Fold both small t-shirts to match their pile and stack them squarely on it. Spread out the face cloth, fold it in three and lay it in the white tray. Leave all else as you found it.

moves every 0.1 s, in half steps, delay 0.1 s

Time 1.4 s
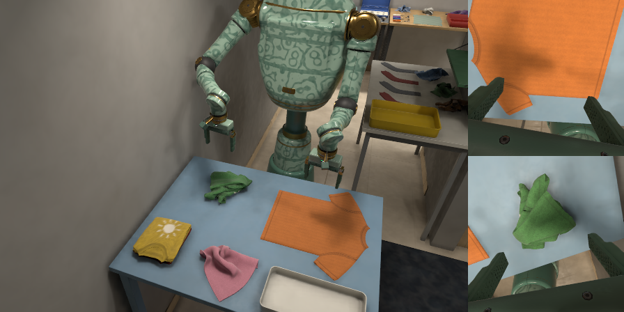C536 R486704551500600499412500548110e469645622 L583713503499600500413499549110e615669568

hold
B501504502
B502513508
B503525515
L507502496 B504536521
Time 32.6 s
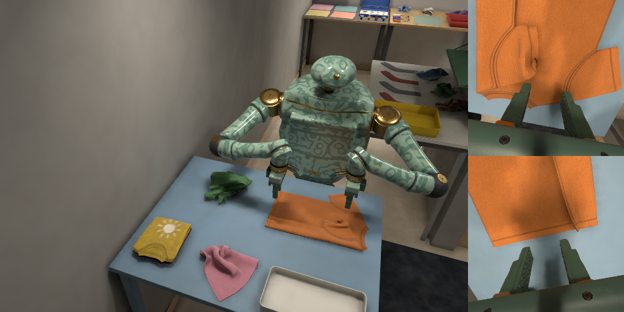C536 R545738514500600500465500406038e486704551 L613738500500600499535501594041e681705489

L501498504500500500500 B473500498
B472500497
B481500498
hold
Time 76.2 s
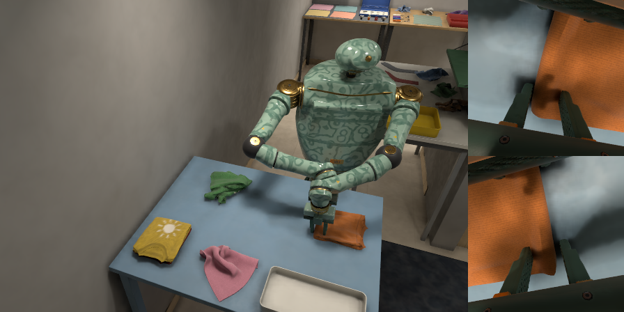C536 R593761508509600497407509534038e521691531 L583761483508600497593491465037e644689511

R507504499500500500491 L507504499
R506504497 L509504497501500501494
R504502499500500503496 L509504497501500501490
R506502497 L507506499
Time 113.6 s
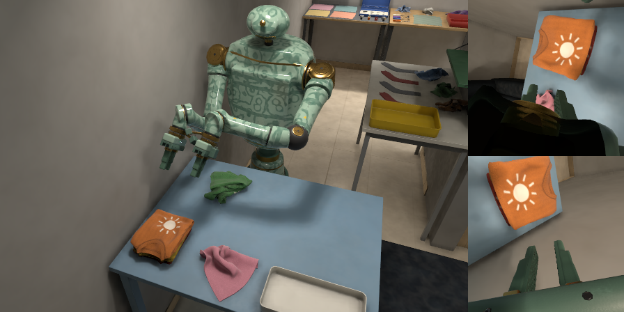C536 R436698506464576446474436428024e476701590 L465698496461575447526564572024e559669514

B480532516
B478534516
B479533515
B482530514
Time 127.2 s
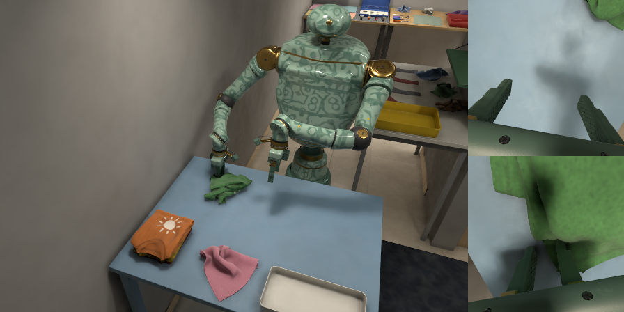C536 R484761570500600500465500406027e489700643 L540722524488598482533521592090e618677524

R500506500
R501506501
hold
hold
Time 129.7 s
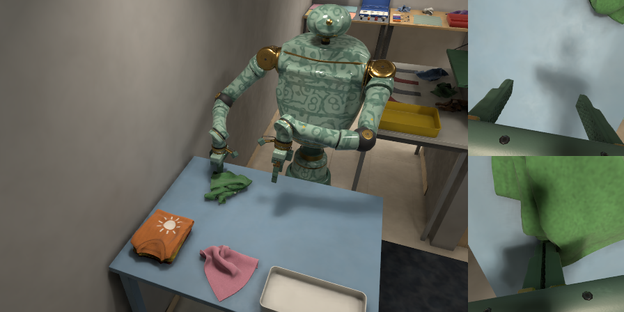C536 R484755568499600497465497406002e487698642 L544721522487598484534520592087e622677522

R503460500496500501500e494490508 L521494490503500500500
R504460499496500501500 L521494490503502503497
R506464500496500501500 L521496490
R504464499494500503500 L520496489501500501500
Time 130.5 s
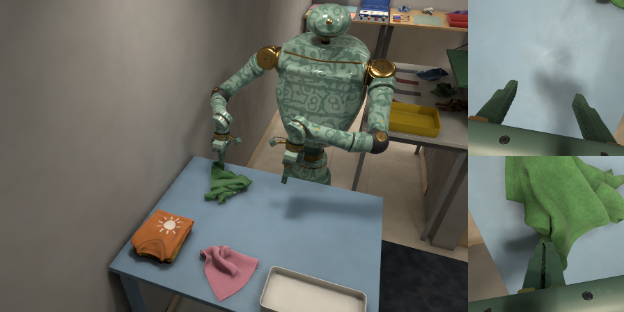C536 R486738567495599488466487407002e483693645 L553719517484598487534517592076e632677519

R517462480487500504500 L528496483504500507500
R520460478484500504500e501504496 L528494483503502509497
R521460476483500506500e504508493 L530494482503502509500
R520464478486500506500 L528496483503502506500
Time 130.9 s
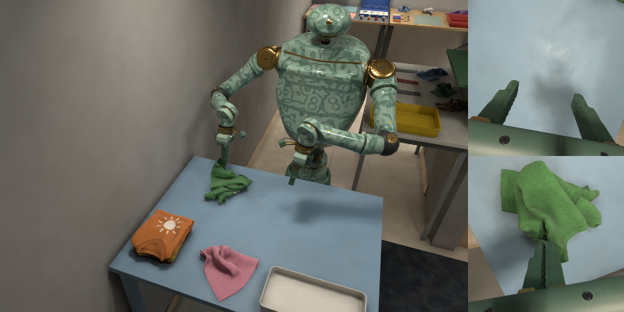C536 R490730563492597477466476409002e482692645 L559718514478597490534518592073e642678518

R511476486491500503500 L516498490
L506500497501500501500
hold
R500500500
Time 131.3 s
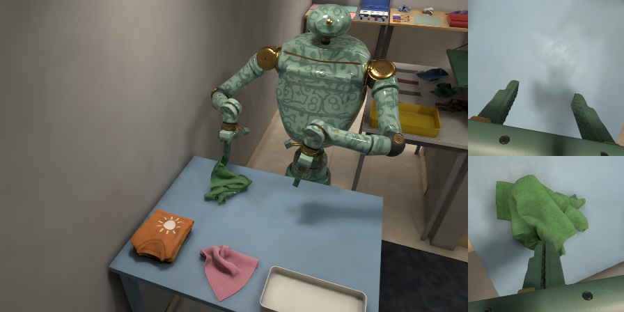C536 R492726560490595472467470410002e483693644 L562717512476597491534517592073e647679517

hold
hold
hold
R501498501499500501500 L501500501
L501500501
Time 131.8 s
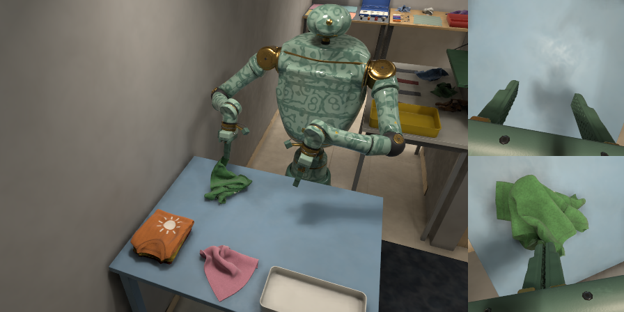C536 R492726560490595472467470410002e483693644 L562717512476597491534517592073e647679517

hold
hold
hold
R509484489494500503500 L511498494500500503500
R517468477486500506500 L523496486501502507497
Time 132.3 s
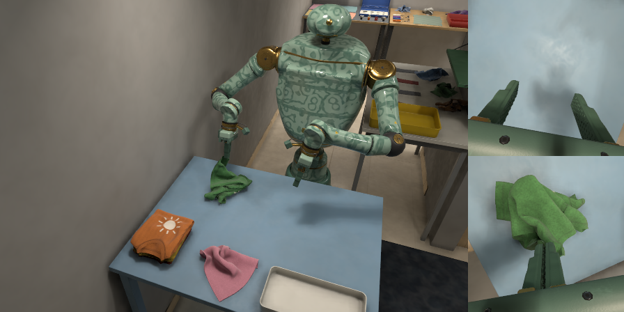C536 R493725559489595470467468411002e483693643 L563717511475596491534517592073e649679517

R521462473484500507500 L527496485503502509500
R520464475486500506500 L526496486503500509500
R519466476484500504500 L521496487503500506500
R517464475484500507500e511512483 L520498489503502506497
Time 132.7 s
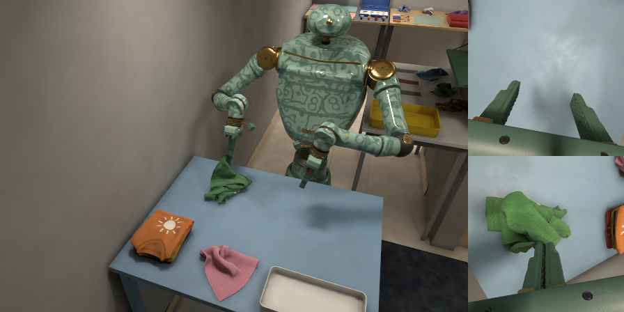C536 R498717554485590459469456416002e483694640 L569717508469595493534518592070e657680518

R517464472484500507500e513514476 L520498489503502506500e528510509
R520464469483500506500 L520498489501502507500
R520462469482500507500 L520498489503502509500
R519462468483500508500 L520496489504500507497
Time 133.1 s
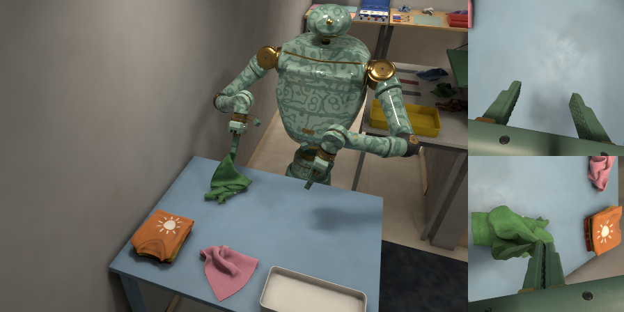C536 R501710548481584449471446421002e485696636 L572716506465593495535518592067e661682519

R520462466482500507500 L518496490503500506500
R519464468483500506500 L520498489501502507500
R517466469484500507500 L518498490503502506500
R517468469484500507500 L517498492503500506500
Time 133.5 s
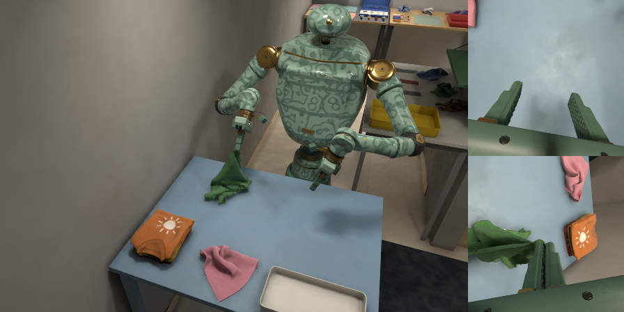C536 R505701541477576439473435429002e488698629 L577716503460591497534518592064e667682521

R514470472486500506500 L514500492503500506500
R513472476486498506500 L513498493501502504497
R511478480487498504500 L510498496501502504500
R510482485491500503500 L509498497
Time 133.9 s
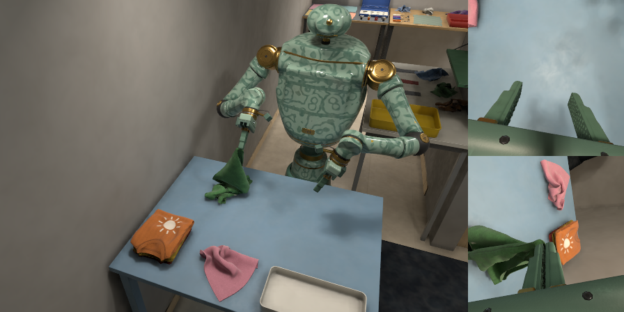C536 R509695535475568431477426436002e490699624 L580716502456590499535517592060e672682522

R507486487494500503500 L507498496
R504492493496500501500 L504498499501500501500
R503496497
L500500500
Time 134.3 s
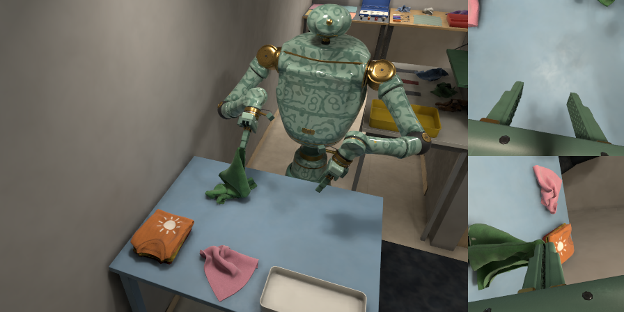C536 R510693532474565428478424439002e492700621 L581715501455589500534517592061e674682523

L500500500
hold
hold
hold
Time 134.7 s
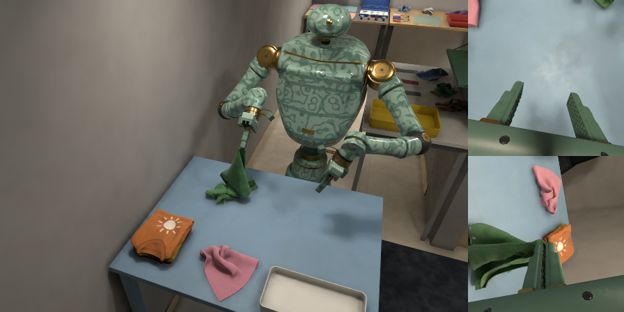C536 R510693532474565428478424439002e492700621 L581716501455589500534517592061e674682523

hold
hold
hold
hold
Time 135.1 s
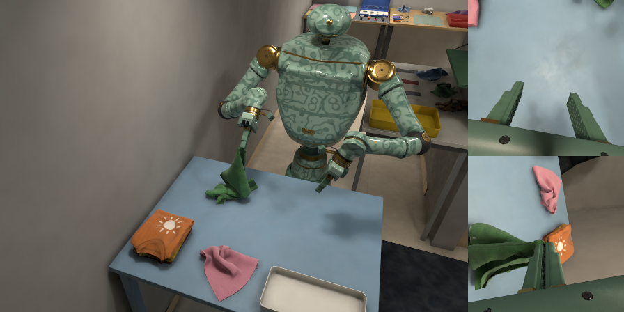C536 R510693532474565428478424439002e492700621 L581716501455589500534517592061e674682523

hold
hold
hold
hold
R500492500e501494501 L501492501e503488500
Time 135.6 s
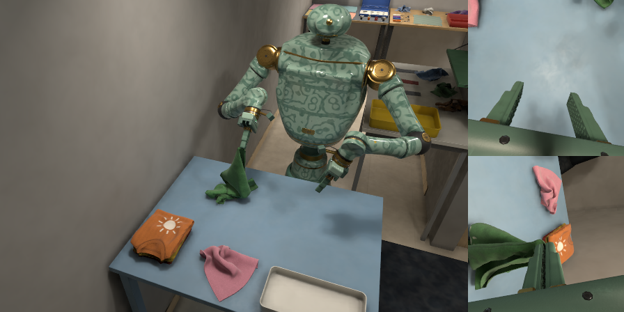C536 R510693532474565428478424439002e492700621 L581716501455589500534517592061e674682523

R500478503e497478503 L501480501499500501500e506468497
R500466503499500501500e491458506 L500466500e506452497
R501456501e490448504 L501456501e503444497
R501448501e492444497 L501446501e501438496
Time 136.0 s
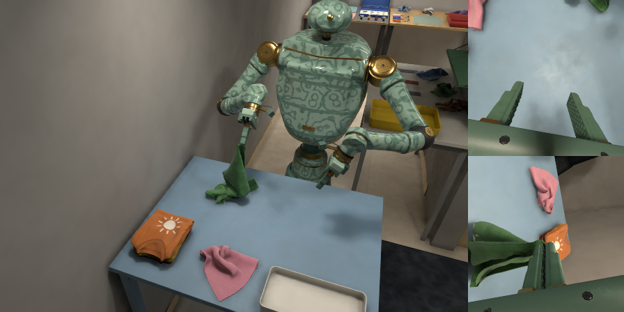C536 R510686532473564428478423440002e491692621 L581708501454589500534518592061e675672522

R501450501e493446499 L501450501e503442497
R500456500e494450503 L500456500e500450500
R499460501e496452504 L500460500e499454501
R499460501e496452504 L500462500e500454500
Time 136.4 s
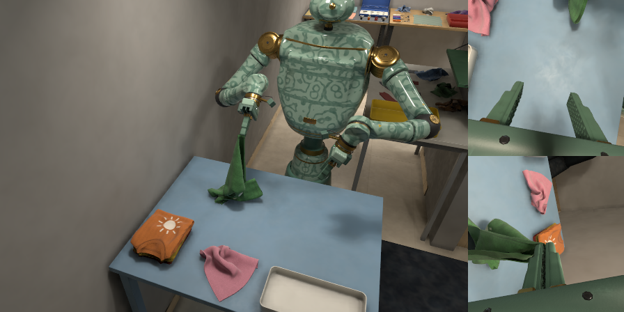C536 R510677532473564428478423440002e489683621 L581699501455589500534518592061e675663522

R501460501e496452504 L501460501e501454501
R501462501e496454504 L501460501e500454503
R500460500e497454503 L500460500e500454500
R500460500e496452501 L500460500e499454501
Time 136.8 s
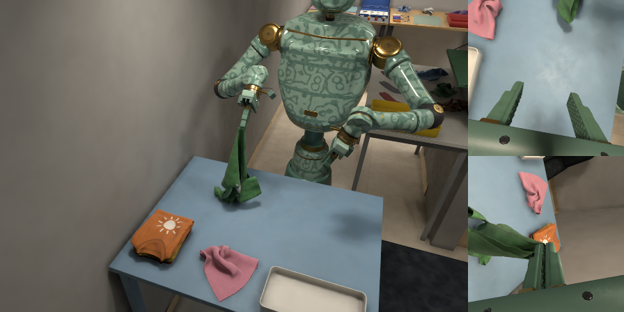C536 R510667532473564428478423440002e488670622 L581689501455589500534518592061e675650522

R500460500e494452503 L500462500e499456501
R500462500e494452503 L501462501e500456500
R501468501e494454506 L501466501e501458501
R501478501e496460510 L500478500e500464503
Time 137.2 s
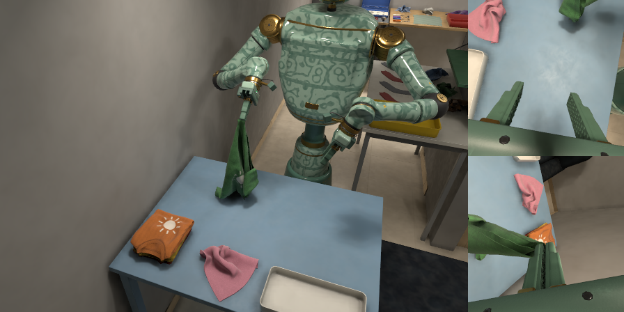C536 R510660532473564428478423440002e487662622 L581682501455589500534518592061e675643522

Re496478507
hold
hold
hold
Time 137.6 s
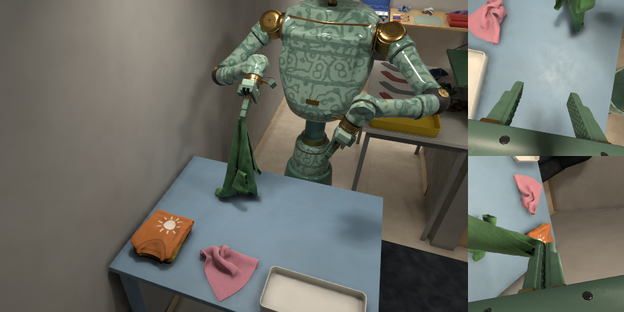C536 R510658532473564428478423440002e487657624 L581681501455589500534518592061e675638523

L501498501
hold
hold
R500498500
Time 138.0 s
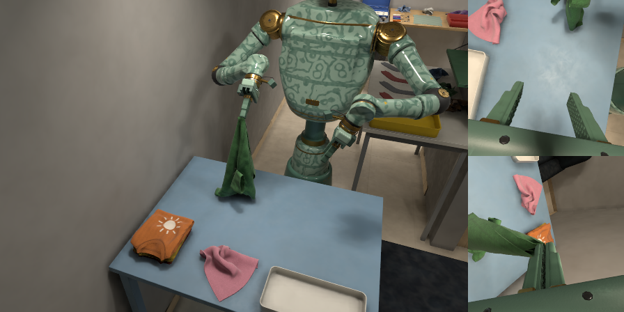C536 R510658532473564428478423440002e487657624 L581681501455589500534518592061e675638523

R501496499
R503494497 L503500500501500501500
R507490496497500500500 L507502499501500504500
R511486492496500501500 L511504497503500506503
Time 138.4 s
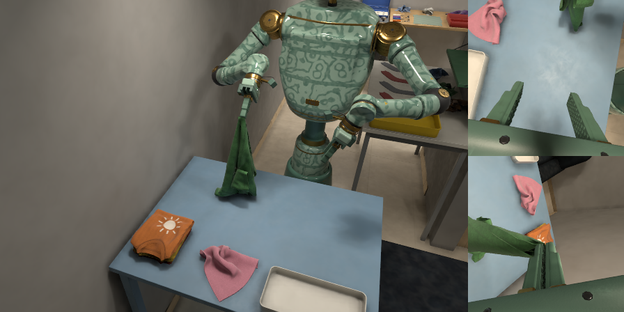C536 R511657531474564427478423440002e487657622 L582681501453588500534518592061e676639523

R513480487494500503500 L513506496503502509500
R516478485493500504500 L513508496504502510500
R519476482491500503500 L516508496506502511500
R520472480491500503500 L517508494504502513504
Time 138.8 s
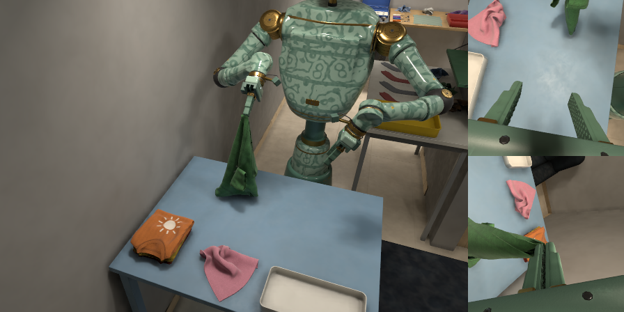C536 R514653529472560425480420444002e489657619 L584682500448585503534517592064e680640525

R521470482490500504500 L520510494506502514500
R523468480490500504500 L521510493506502514500
R523468478490500504500 L521510493506504514500
R521466476487500504500 L521510493506504514505
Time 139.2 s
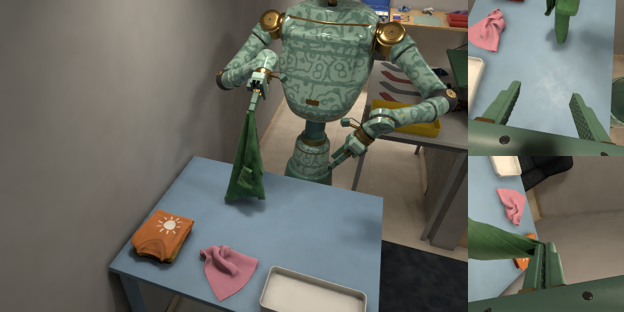C536 R519646523471553420482415450002e493657611 L589685498438578508534517592068e687642529

R524466476489500503500 L520512492506502517500
R526466478490500504500 L521512493506502517500
R524468479490500504500 L521510493506502514500
R523468478490500504500 L521510493506502514504
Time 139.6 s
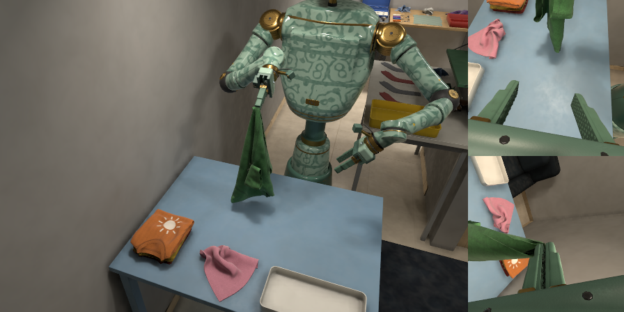C536 R524639519469546417484411457002e496656605 L593688497431571512534517592073e690644532

R521470479490500504500 L518512496506504514500
R519472482490500504500 L517510494504504513500
R517476483491500503500 L516508493506502511500
R517476486491500503500 L516508496504500510503
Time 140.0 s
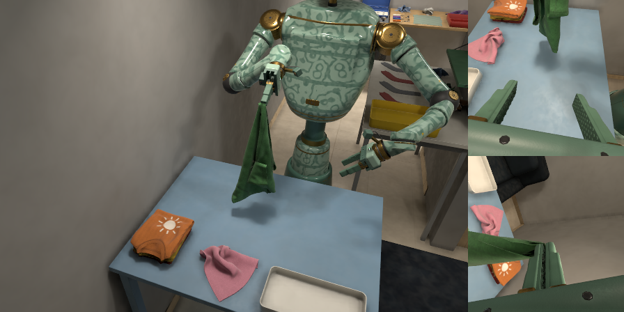C536 R529633514468539414486408464002e501654598 L598690495423562517534517592077e692646536

R514480489493500501500 L511504497503500509500
R511484492496500501500 L510504499504502507500
R507488493496500501500 L507504499
R504492496 L503502500500500503500
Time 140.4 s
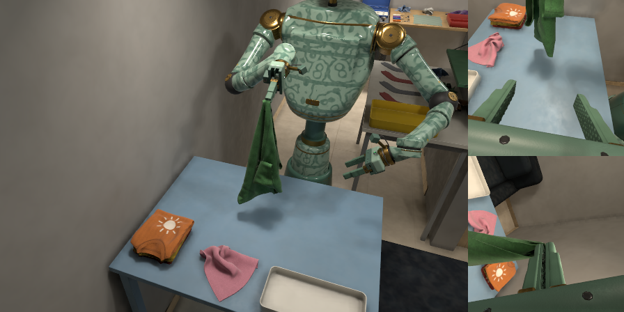C536 R531629512467535412487406467002e503653595 L600691494420557519534517592080e692648537

hold
hold
L500500500
hold
